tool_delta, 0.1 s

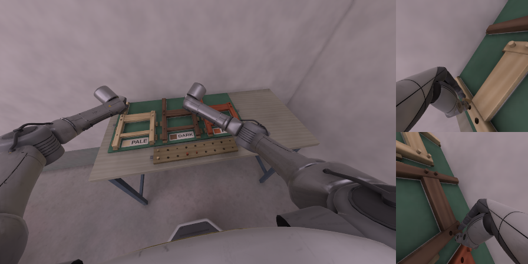R -30 574 700, 24 95 21, -58 -3 81, 0, tips 17 38 134, 17 62 136, 7 48 72, -11 45 65. L -489 573 656, -31 95 3, 0 3 -100, 0, tips 17 -39 134, 17 -62 136, 7 -48 68, -11 -46 60. Base. Camera 638, 0 77 64, 100 0 0

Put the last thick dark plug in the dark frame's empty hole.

R505501504499500500499t500505499i501495498m500500501r500500501 L487505509501500500499t500493498i501509497m500501501r500500501 B500500500
